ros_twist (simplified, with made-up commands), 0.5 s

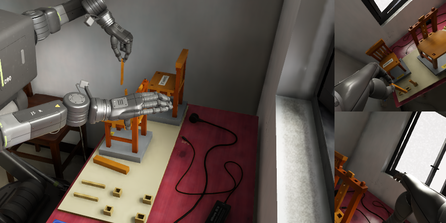R 594 -78 246, 49 48 -73, 72 24 65, 96, tips 15 -29 113, 21 122 113, 4 123 114, -13 123 111, -28 118 91. L 381 264 238, 1 0 -100, -100 -3 -1, 0, tips 15 -41 123, 17 -55 125, 6 -45 63, -10 -42 56, -22 -41 51. Base. Camera 830 -885 841, -18 80 -57, 97 25 5

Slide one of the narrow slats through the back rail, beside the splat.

right_twist: {linear: {x: 0.001, y: -0.001, z: 0.000}, angular: {x: 0.00, y: 0.00, z: 0.00}}
right_gripper: {position: 0.096}
right_thumb: {thumb_x: 0.000, thumb_y: 0.000, thumb_z: 0.000}
right_index: {index_x: 0.000, index_y: 0.000, index_z: 0.000}
right_middle: {middle_x: 0.000, middle_y: 0.000, middle_z: 0.000}
right_ring: {ring_x: 0.000, ring_y: 0.000, ring_z: 0.000}
right_little: {little_x: 0.000, little_y: 0.000, little_z: 0.000}
left_twist: {linear: {x: -0.021, y: -0.122, z: 0.100}, angular: {x: -0.01, y: -0.01, z: 0.04}}
left_gripper: {position: 0.001}
left_thumb: {thumb_x: 0.000, thumb_y: 0.000, thumb_z: 0.000}
left_index: {index_x: 0.000, index_y: 0.000, index_z: 0.000}
left_middle: {middle_x: 0.000, middle_y: 0.000, middle_z: 0.000}
left_ring: {ring_x: 0.000, ring_y: 0.000, ring_z: 0.000}
left_little: {little_x: 0.000, little_y: 0.000, little_z: 0.000}
cmd_vel: {linear: {x: 0.000, y: 0.000}, angular: {z: 0.000}}
